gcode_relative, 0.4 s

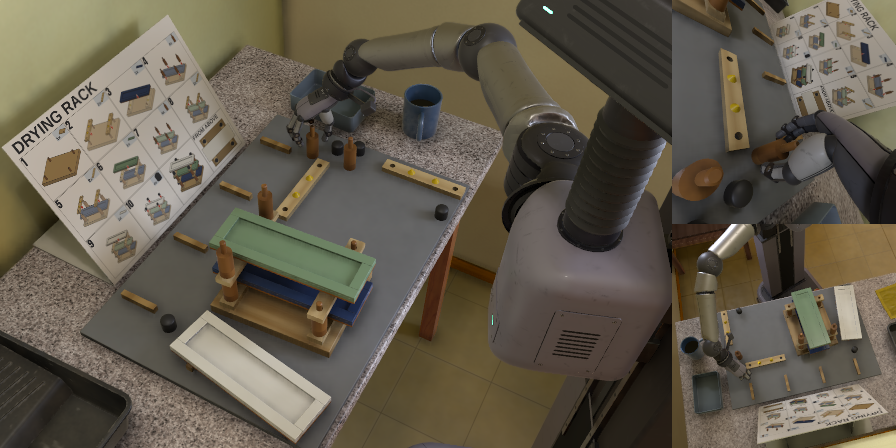R 449 -534 57, 1 0 -100, 94 34 1, 37, tips 13 14 104, 20 63 105, 5 64 106, -8 34 55. Base. Camera 256 550 1055, 9 -65 -75, -99 -14 1

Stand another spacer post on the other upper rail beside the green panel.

G91 G1 X0.0 Y0.0 Z0.0 A0.0 B0.0 C0.0 S22.8
M100 (thumb) 0.7 7.3 0.0
M100 (index) 0.0 -8.2 0.1
M100 (middle) 0.0 -8.9 -0.7
